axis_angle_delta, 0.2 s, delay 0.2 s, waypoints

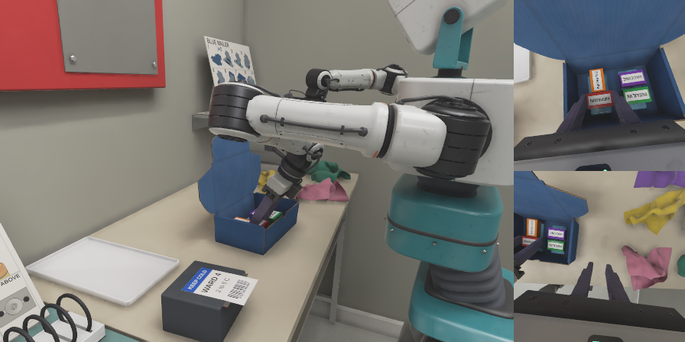R 447 -198 174, 10 1 -99, 6 -100 0, 30. L 462 57 53, 48 4 -87, 7 -100 0, 58. Base. Camera 33 784 429, 50 -83 -27, -85 -52 3

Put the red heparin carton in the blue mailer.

right position: 0.0 0.0 0.0; rotation: 0.18 -0.98 0.08 0.6
left position: 0.0 0.0 -0.6; rotation: -0.87 0.27 0.41 0.5; gripper: 7.1
base: 0.0 0.0 0.0
